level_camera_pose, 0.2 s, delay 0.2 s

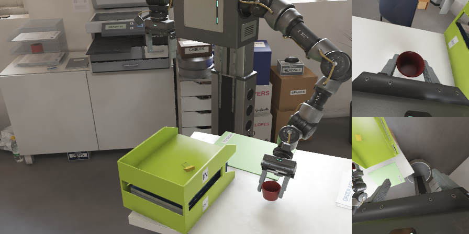R -73 419 1335, 0 100 0, -74 0 67, 110. L 279 796 968, -43 51 -75, -86 0 50, 61. Camera 845, -2 46 89, 100 4 0
R482605584500600500426500567110 L570699492457551425414500550061

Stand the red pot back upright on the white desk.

L570705492457551425414500551051
